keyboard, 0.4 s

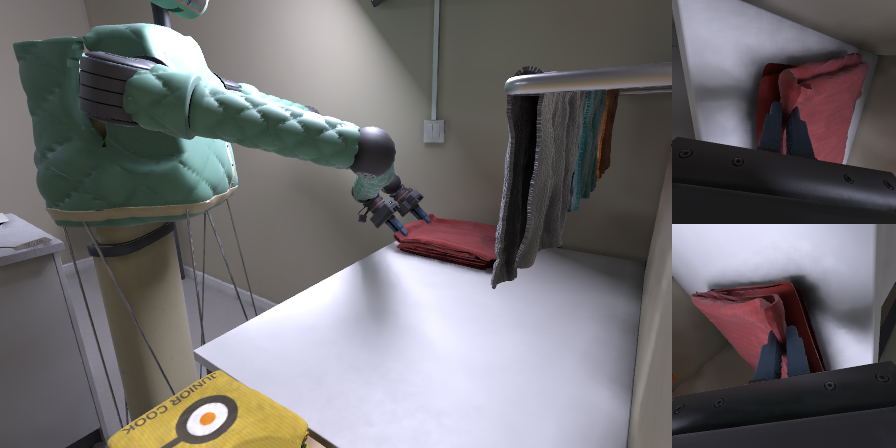R 220 426 1277, 64 70 -34, -45 69 56, 8. L 337 427 1419, 64 69 -34, 45 -69 -56, 7. Base. Camera 1285, -1 29 96, 100 4 0

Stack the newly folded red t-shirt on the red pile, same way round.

R> a1 f1 L> a1 f1 w1 x2
